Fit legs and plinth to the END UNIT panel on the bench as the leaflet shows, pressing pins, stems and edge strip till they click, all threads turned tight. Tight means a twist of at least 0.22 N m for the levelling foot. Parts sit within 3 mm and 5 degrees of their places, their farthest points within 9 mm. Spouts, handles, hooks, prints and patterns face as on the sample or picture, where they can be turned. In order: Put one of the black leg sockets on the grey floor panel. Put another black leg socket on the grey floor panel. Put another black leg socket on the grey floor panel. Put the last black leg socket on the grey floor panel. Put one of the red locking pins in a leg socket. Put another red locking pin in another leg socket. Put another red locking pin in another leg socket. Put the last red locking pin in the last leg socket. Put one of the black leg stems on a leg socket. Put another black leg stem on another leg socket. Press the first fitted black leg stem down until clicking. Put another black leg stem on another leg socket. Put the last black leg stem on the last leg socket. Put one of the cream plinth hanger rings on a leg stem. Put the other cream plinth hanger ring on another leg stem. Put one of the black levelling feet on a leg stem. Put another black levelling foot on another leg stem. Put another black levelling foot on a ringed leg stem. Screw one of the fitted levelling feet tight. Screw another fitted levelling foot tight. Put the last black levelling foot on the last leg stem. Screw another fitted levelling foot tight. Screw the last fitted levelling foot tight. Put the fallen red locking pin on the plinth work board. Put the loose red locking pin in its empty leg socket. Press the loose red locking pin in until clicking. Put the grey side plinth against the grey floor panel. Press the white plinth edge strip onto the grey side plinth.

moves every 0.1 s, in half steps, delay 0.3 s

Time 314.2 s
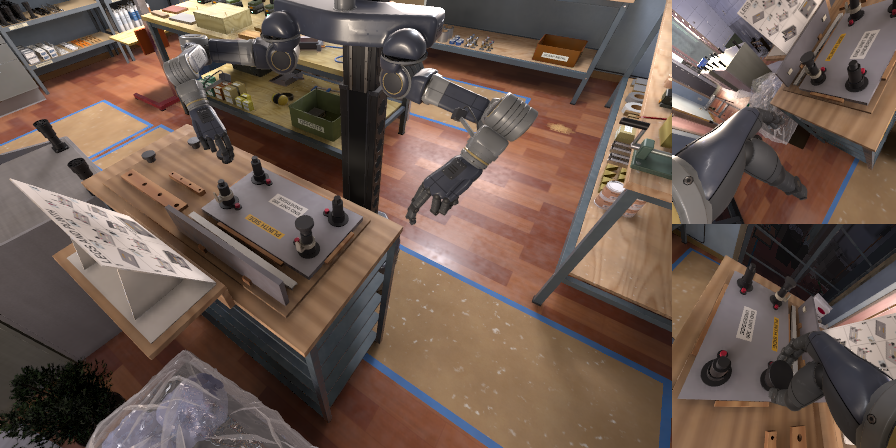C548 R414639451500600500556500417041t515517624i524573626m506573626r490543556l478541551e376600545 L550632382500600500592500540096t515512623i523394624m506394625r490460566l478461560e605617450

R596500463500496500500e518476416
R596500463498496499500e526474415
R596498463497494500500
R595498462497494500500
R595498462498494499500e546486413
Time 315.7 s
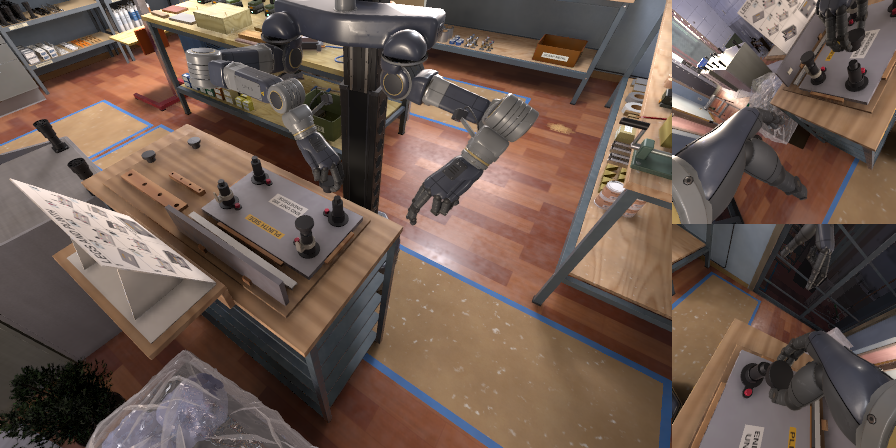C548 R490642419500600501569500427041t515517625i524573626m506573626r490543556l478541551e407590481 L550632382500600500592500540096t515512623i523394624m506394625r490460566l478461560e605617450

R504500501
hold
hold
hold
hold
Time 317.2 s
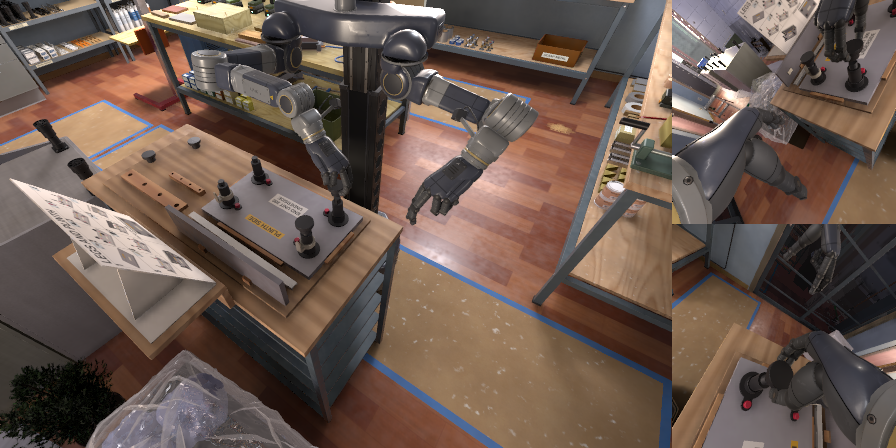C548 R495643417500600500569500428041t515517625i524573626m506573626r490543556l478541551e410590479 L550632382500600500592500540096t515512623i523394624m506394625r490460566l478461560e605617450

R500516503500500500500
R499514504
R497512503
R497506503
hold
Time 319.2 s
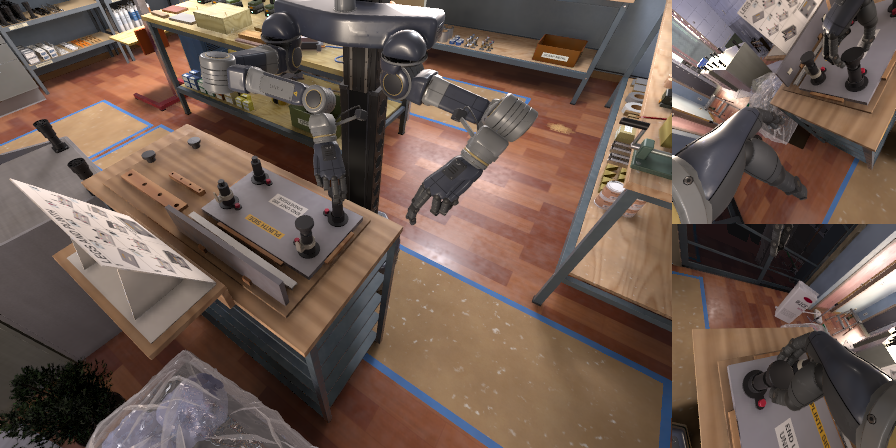C548 R494648417500600501510500400041t515517624i525573626m506573626r490543556l478541551e417590475 L550632382500600500592500540096t515512623i523394624m506394625r490460566l478461560e605618450

Rt500499500i500501500m500501500
R496498502t500498500i500503500m500502500
Rt500497500i500504500m500503500
R500498503t500495500i500507500m500506500r500500501l500500501
R502494504t500494500i500508500m500508500r500498504l500499503
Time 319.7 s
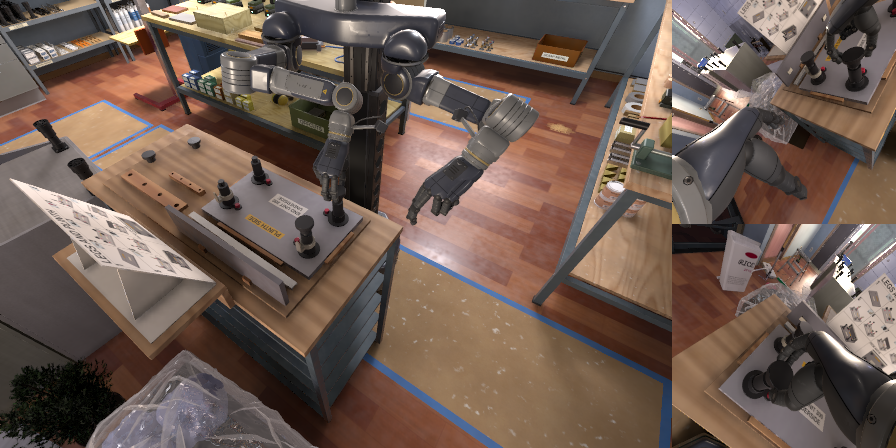C548 R494648417500600500458500409044t515515625i525574626m506575626r490543556l478541551e432588470 L550632382500600500592500540096t515512623i523394624m506394625r490460566l478461560e605617450

R500482503t500498500i499505500r500499503l501497504
R494470508t500499500i499503500r500498506l501498505
R477466518500496500500l501500503e476476514
R460468532500488500500r500500504l501500502
R436480548500484500500r500500502l500500502
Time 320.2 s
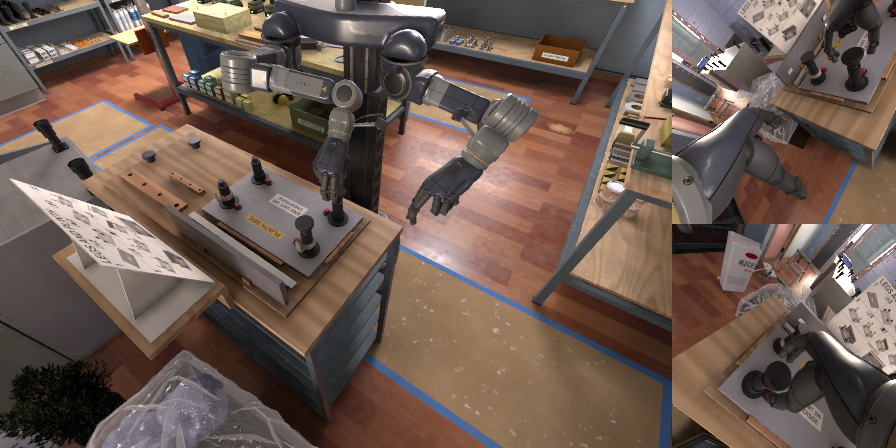C548 R494646417500600500458500409058t514510625i524583626m506583626r490541559l478539554e432588470 L550632382500600500592500540096t515512623i523394624m506394625r490460566l478461560e605617450

R420492561500480500500r500500502e401490550
R414500566500476500500r500500502l500500502e394494565
R414502566500474500500e396498577
R414504566503474500500e399506590
R414504566503476500500e404512602
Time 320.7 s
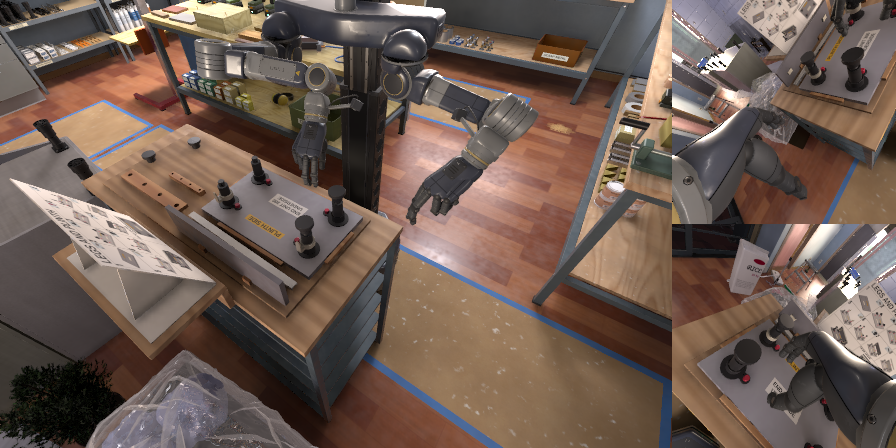C548 R479641429500600499471499404059t514510625i524584626m506584626r490540565l478539558e415582478 L550632382500600500592500540096t515512623i523394624m506394625r490460566l478461560e605617450

R414504566500476500500e411520616
R412504568500476500500e422526631
R412506568500476500500e431556638
R411504566500476500500e448572647
R409504565502476501500
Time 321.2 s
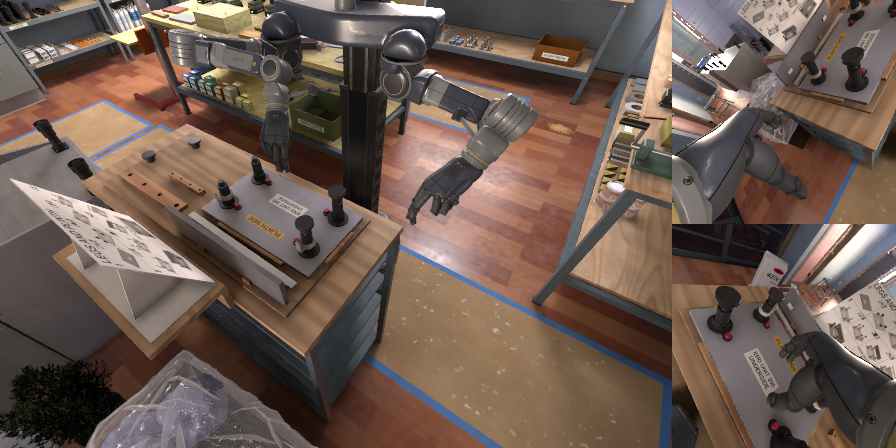C548 R455642446500600500495500400059t514510625i524584626m506584626r490541566l478539559e388584505 L550632382500600500592500540096t515512623i523394624m506394625r490460566l478461560e605617450

R411506566502476501500
R414506566500476500500
R412506565500476500500
R411510566502476501500e536552616
R414518566502476501500e543548596
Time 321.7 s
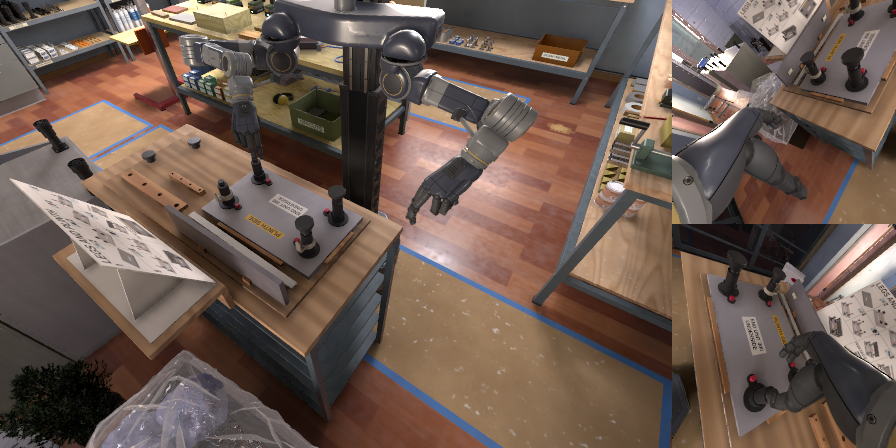C548 R431643464500600500518500402059t514510625i524584626m506584626r490541566l478539559e376600546 L550632382500600500592500540096t515512623i523394624m506394625r490460566l478461560e605618450

R415522564502474501500e543548580
R415526564502474501500e541544560
R415528564502476501500e535536545
R415528564500476503500e530528533
R416528563500476503500e522520521
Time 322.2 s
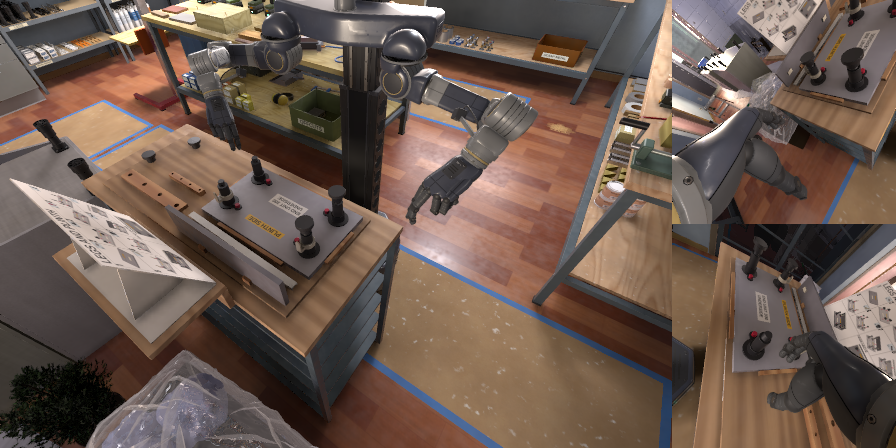C548 R407648482501600500540500408059t514510625i524584626m506584626r490541566l478539559e386616577 L550632382500600500592500540096t515512623i523394624m506394625r490460566l478461560e605617450

R416528563502476501500e512512510
R416530563502476501500e506506505
R416528563500476500500
R418528564500476500500e494490498
R419528563500476503500e485480490
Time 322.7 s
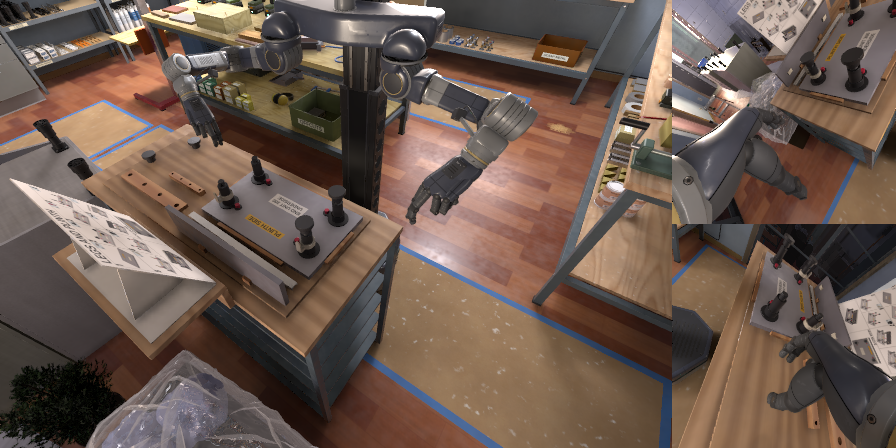C548 R384656499500600500559500419059t514510625i524584626m506584626r490541566l478539559e394624586 L550632382500600500592500540096t515512623i523394624m506394625r490460566l478461560e605617450

R419526560500476503500e482478485
R425524555502478501500
R443520543502482501500
R462512530500488503500
R476506519500494503500
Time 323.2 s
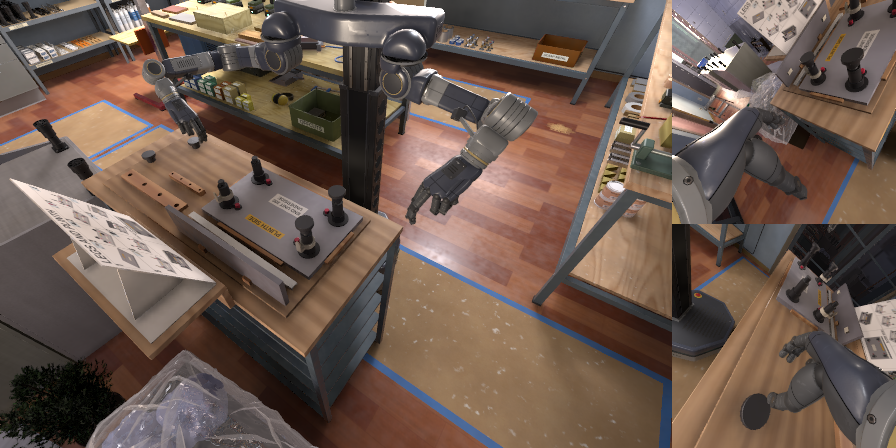C548 R361663516501600499575499434059t514510625i524584626m506584626r490541566l478539559e392622584 L550632382500600500592500540096t515512623i523394624m506394625r490460566l478461560e605618450

R487504513502496501500
R494502508
R496500505
R499500502
hold
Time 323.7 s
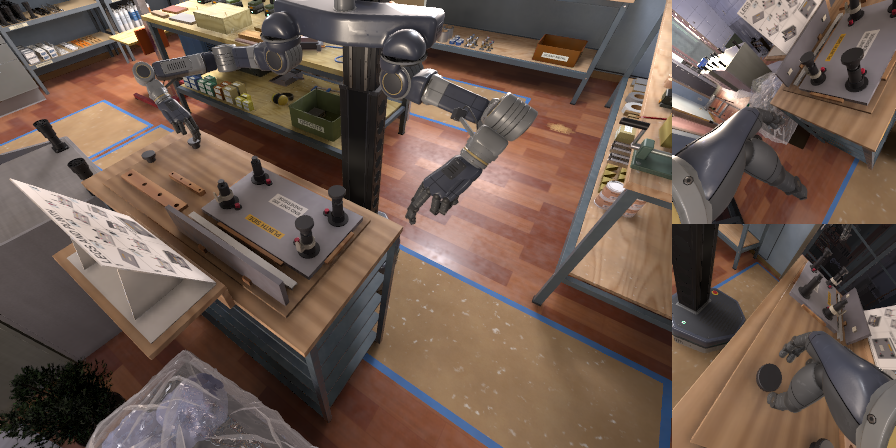C548 R353666522500600500581500441059t514510625i524584626m506584626r490541566l478539559e389620580 L550632382500600500592500540096t515512623i523394624m506394625r490460566l478461560e605618450

hold
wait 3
R503500500
hold
R503498500
hold
